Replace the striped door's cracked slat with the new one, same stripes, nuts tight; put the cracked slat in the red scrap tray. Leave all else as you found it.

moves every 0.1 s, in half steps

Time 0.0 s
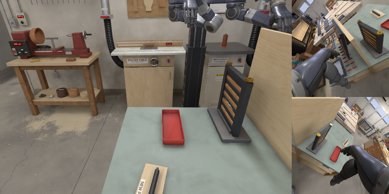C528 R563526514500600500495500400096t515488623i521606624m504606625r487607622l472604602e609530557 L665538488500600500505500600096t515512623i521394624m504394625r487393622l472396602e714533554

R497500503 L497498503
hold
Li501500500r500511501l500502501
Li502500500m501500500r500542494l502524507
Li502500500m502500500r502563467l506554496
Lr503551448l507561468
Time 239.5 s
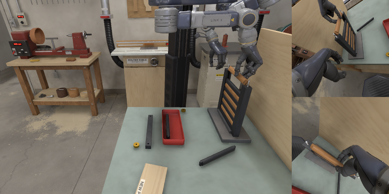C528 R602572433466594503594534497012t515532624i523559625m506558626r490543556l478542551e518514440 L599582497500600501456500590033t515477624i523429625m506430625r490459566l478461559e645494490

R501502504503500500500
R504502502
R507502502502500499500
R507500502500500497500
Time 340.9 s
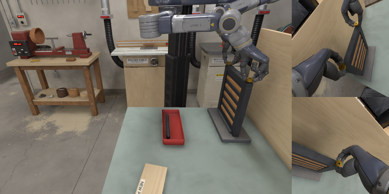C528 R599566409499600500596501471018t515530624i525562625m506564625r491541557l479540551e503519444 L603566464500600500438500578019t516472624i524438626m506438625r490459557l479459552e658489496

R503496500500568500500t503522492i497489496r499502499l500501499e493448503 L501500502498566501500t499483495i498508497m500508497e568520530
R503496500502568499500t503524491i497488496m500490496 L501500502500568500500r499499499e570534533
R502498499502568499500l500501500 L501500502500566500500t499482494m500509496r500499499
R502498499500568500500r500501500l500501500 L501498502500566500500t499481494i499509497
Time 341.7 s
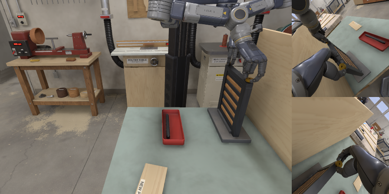C528 R599567409501600501527500404018t511529624i524561625m506563625r490543556l478542551e512502442 L603566464500600500534500594018t518471624i524438625m506438625r490457556l478458551e684497514

R499496498501570502500e570488488 L498500504502568499500t497477492
R497496500500566503500t508525492i498490497 L498498504500564500500
R497498500500552503500 L500498503498550501500
R496498501501538502500t511525492 L500498503498536501500
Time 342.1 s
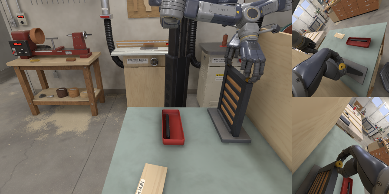C528 R600566409500600500486500401018t508529624i524560625m506564625r490543556l478542551e524501440 L603566464500600500569500573017t520471624i523438625m507438625r490457556l478458551e689501520

Lt492478492e504512502
R496498501501508502500t514525491m500489495 L498498501500506500500
hold
Lt490478492
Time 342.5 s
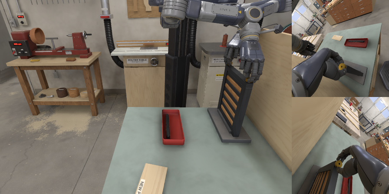C528 R599566409500600500481500402018t510529624i524561625m507563624r490543556l478542551e527501440 L603566464499600500572501569017t520471624i523438625m507438625r490457556l478458551e690503520

Rt509517495i498493497m499493497 Lt493486496i499507498m500507498
R500496500t501504499i499498499m500499499 Lt498497499i500502499m500502499
Rt499499500i500501500m500501500 L500496503t500501500i500499500m500499500
Rt499498500i500502500m500503500 Lt500502500i500497500m500498500
Rt500498499i500504500m500504500 L500498503t500503500i500496500m500497500
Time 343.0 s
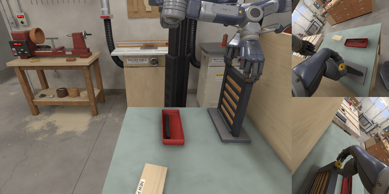C528 R599566408500600500480500402022t509526624i524563625m507564624r490543556l478542551e527501440 L603566464499600500572501569022t521473624i523436625m507437626r490457556l478458551e690502521

Rt501496499i500507500m500506500r500500501l500500501 L500500503502500499500t499505500i500495500m500493500r500501501l500500501
Rt504495500i500508500m500505501r500500503l500498504 Lt497505500i500495500m500493500r500502503l500501503
Rt505496501m500504501r500499504l500499503 Lt496503500i500496500r500501503l501503504
Rt504499501r500498507l501498505 Lt496501500r500502506l500501504
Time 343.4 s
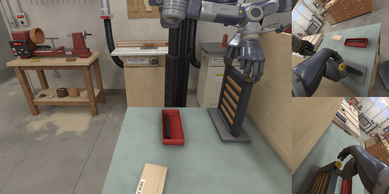C528 R599566409500600500480500402033t511522624i524570625m507570625r490543558l478541553e527501440 L603566464500600501572500569032t519478624i523431625m507430626r490458558l478459552e689502520

R498498504t503501500l500500503 Lt497500500r500500504l500501502
Rr500500503l500500503 Lr500501503l500500502
Rt501501500r500500502l500500502 Lr500500502
Rr500500502 Lr500500502l501500502
Lr500500502
Rr500499501l501500501 Lr500500502l500500502
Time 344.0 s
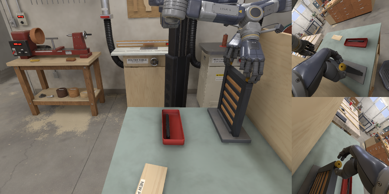C528 R599566409500600501480501402034t515522624i524572625m507571625r490541566l478540558e527501440 L603566464500600501572500569034t515478624i523429625m507429626r490459565l479461557e689502520

Ll500500502
L498498504
R500484503l500499501 L498484504
R500462503e501480504 L500464503
R496444501500496500500e493470508 L497446505500498500500
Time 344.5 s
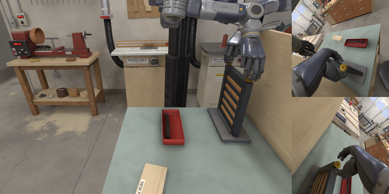C528 R599562409500600501480501402034t515522624i524572625m507571625r490540566l479539560e527499441 L603562464500600501572500569034t515478624i523429625m507429626r490459566l478461559e689501521

R492438499500492500500e485470510 L492438509500492500500
R482446494500484500500 L486446514500484500500
R474460487499476498500 L479460519500476500500e489474496
R468472482499468498500e440520505 L470470524499470498500e485492481
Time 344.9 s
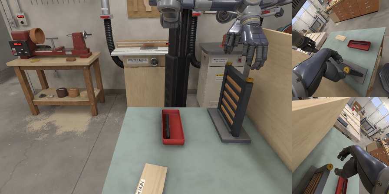C528 R597552407500600501489501401034t515522624i524572625m507571625r490540566l478539560e519494443 L601552466500600500566500575034t515478624i523429625m507429626r490459566l478461559e688493522

R464476480500464500500e434540504 L467474526499464498500e479500468
R461478480500462500500e437546507 L467476529500462500500e473502460
R462476479499462498500e440534512 L467478529500462500500e464504452
R462476482498462501500 L467478532500462500500e455508444
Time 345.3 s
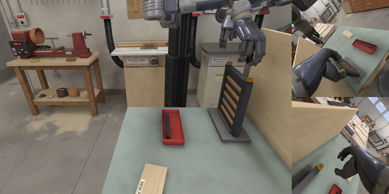C528 R588546402501600501520500402034t515522624i524572625m507571625r490540566l478539560e505502445 L593546472500600500540500592034t515478624i523429625m507429626r490459566l478461559e682493513

R462476482498462501500 L467476532500460500500e447506440
R465476482500462500500 L468478531500462500500e439500444
R466478484500464500500 L470480529500464500500e434486453
R473482486500470500500 L475484523500470500500
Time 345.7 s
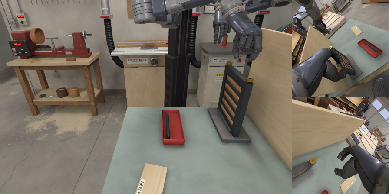C528 R580541397500600500546500411034t515522624i524572625m507571625r490540566l478539560e495505449 L586541479500600500513500599034t515478624i523429625m507429626r490459566l478461559e669493501

R481486492499478498500 L484488518500480500500
R492490496499488498500 L494492512500488500500
R498496501498496501500 L501496507
hold
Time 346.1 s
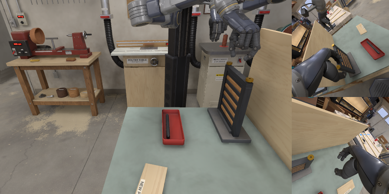C528 R577540396501600500556500417034t515522624i524572625m507571625r490540566l478539560e493507450 L584539481500600499502501600034t515478624i523429625m507429626r490459566l478461559e663489499

hold
L500500503
R500498503
hold
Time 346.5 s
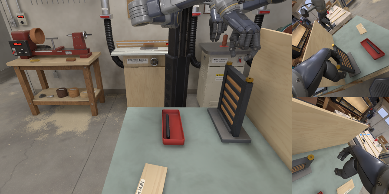C528 R577540396500600500556500417034t515522624i524572625m507571625r490540566l478539560e493507450 L584539481500600500502500600034t515478624i523429625m507429626r490459566l478461559e662489499

R501498504
hold
hold
hold
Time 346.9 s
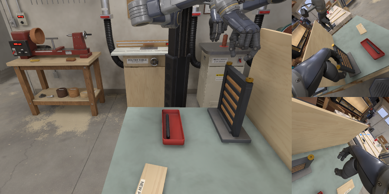C528 R577540396500600500555500417034t515522624i524572625m507571625r490540566l478539560e493507450 L584539481500600500503500600034t515478624i523429625m507429626r490459566l478461559e663489499

hold
hold
hold
hold
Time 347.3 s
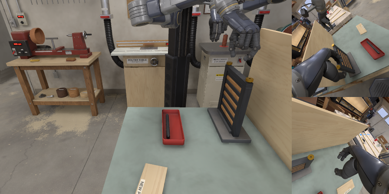C528 R577540396500600500555500417034t515522624i524572625m507571625r490540566l478539560e493507450 L584539481500600500503500600034t515478624i523429625m507429626r490459566l478461559e663489499

hold
hold
hold
hold
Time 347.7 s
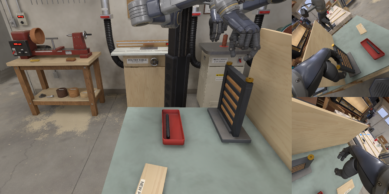C528 R577540396500600500555500417034t515522624i524572625m507571625r490540566l478539560e493507450 L584539481500600500503500600034t515478624i523429625m507429626r490459566l478461559e663489499

done
